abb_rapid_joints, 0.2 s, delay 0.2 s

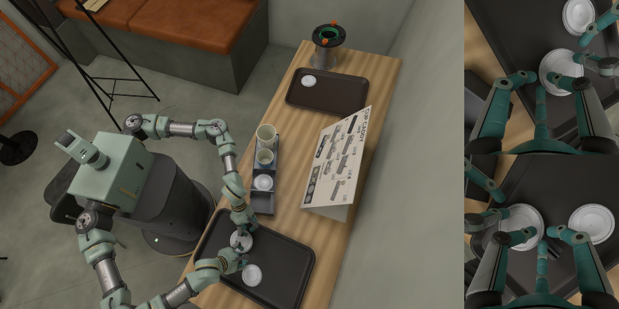R joints 98 47 -102 98 -101 65 -53, 580 -188 54, 28 37 -89, -4 -92 -40, 21, tips 0 -18 146, 16 9 146, -15 11 147. L joints 88 10 -85 78 -118 79 -49, 588 -91 55, 20 -41 -89, -13 -91 39, 20, tips 0 18 147, 16 -9 147, -15 -10 146. Torso joints 238. Base. Camera 725 -243 1130, -23 40 -89, 96 23 -15
T_ROB_R: MoveAbsJ [98.1,47.4,-101.8,97.7,-101.1,65.3,-53.4], vmax, fine, tool0;
T_ROB_R: g_MoveTo 20.6;
T_ROB_R: Set_thumb [0.0,-17.8,146.5];
T_ROB_R: Set_index [15.7,9.2,146.0];
T_ROB_R: Set_middle [-15.4,10.9,147.4];
T_ROB_L: MoveAbsJ [87.9,10.2,-85.4,78.5,-117.5,78.9,-49.3], vmax, fine, tool0;
T_ROB_L: g_MoveTo 20.0;
T_ROB_L: Set_thumb [0.0,17.9,146.6];
T_ROB_L: Set_index [15.5,-9.0,146.5];
T_ROB_L: Set_middle [-14.9,-10.4,146.4];
Set_torso [238.5];
Set_base [0.0,0.0,0.0];

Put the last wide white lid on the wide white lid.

T_ROB_R: MoveAbsJ [99.5,52.1,-101.9,113.8,-106.1,67.4,-37.1], vmax, fine, tool0;
T_ROB_R: g_MoveTo 18.1;
T_ROB_R: Set_thumb [0.0,-17.9,146.5];
T_ROB_R: Set_index [16.0,9.3,146.1];
T_ROB_R: Set_middle [-14.7,0.1,144.4];
T_ROB_L: MoveAbsJ [87.8,14.8,-85.4,93.1,-116.6,81.9,-43.0], vmax, fine, tool0;
T_ROB_L: g_MoveTo 19.4;
T_ROB_L: Set_thumb [0.0,18.0,146.0];
T_ROB_L: Set_index [15.1,-9.0,146.2];
T_ROB_L: Set_middle [-16.9,-0.3,145.2];
Set_base [0.0,-0.2,0.0];
